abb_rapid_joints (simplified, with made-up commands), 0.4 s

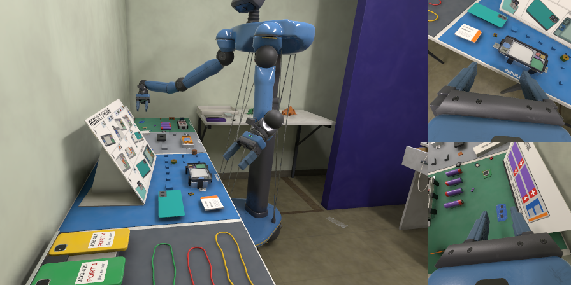R joints 48 51 40 44 -112 70, 551 -524 83, 23 69 -68, 95 -32 0, 48. L joints 61 10 108 40 -87 132, 441 576 84, 76 5 -64, 7 -100 0, 94. Torso joints 649. Base. Camera 932 1376 438, -43 -85 -29, -90 44 4
T_ROB_R: MoveAbsJ [47.9,51.3,40.4,43.5,-112.2,70.4], v10, fine, tool0;
T_ROB_R: g_MoveTo 48.2;
T_ROB_L: MoveAbsJ [61.3,10.1,108.1,40.3,-86.7,131.8], v10, fine, tool0;
T_ROB_L: g_MoveTo 94.0;
Set_torso [649.1];
Set_base [0.0,0.0,0.0];

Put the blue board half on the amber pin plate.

T_ROB_R: MoveAbsJ [47.8,52.1,36.1,42.6,-109.6,67.8], v50, fine, tool0;
